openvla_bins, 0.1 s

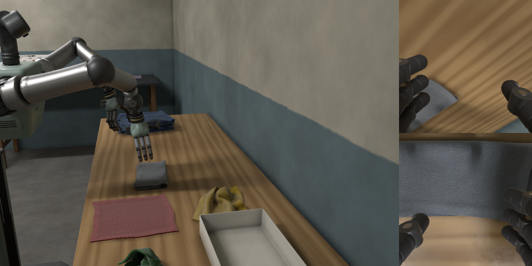R -239 87 1623, 15 93 32, 21 29 -93, 79, tips 0 -49 145, 23 48 147, 0 48 147, -23 48 147. L -385 -48 1873, 33 88 34, 54 -47 69, 79, tips 0 49 145, 23 -48 147, 0 -48 147, -23 -47 147. Base. Camera 674, 0 -96 -29

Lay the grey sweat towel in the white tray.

129 128 129 128 129 130 161 128 128 128 128 128 128 128 128 128 128 128 128 127 127 129 128 128 128 160 128 128 128 128 128 128 128 128 128 128 128 128 128 128 128
